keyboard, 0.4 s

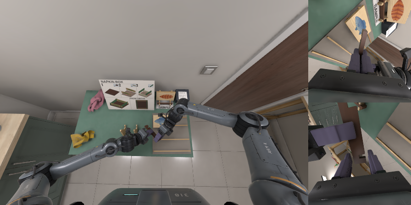R 27 751 36, -47 65 -59, 57 74 35, 43. L -24 758 78, 57 74 36, 47 -65 59, 8. Base. Head 0 69. Camera 1802, 0 93 36, 100 0 0

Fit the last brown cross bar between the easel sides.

R> d24 r5 w30 i1 e4 L> a14 f3 w12 k2 q2 j2 x8
